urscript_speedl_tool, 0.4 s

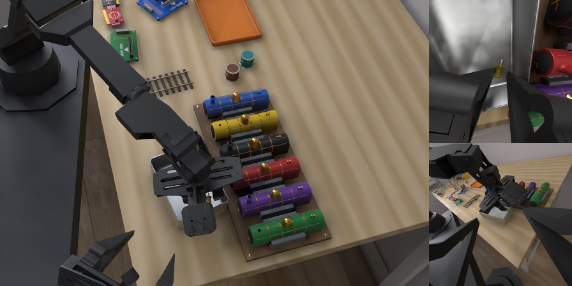R -61 669 259, 42 36 83, 88 6 -48, 66. L 28 811 416, 23 97 6, 97 -24 10, 18. Camera 836, 4 83 55, 100 -5 0

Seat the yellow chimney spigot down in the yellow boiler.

speedl(in_tool([0.000, 0.000, 0.000, 0.00, 0.00, 0.00]), a=5) # right
rq_move(0) # right
speedl(in_tool([-0.001, -0.003, 0.023, -0.02, 0.00, 0.00]), a=5) # left
rq_move(185) # left
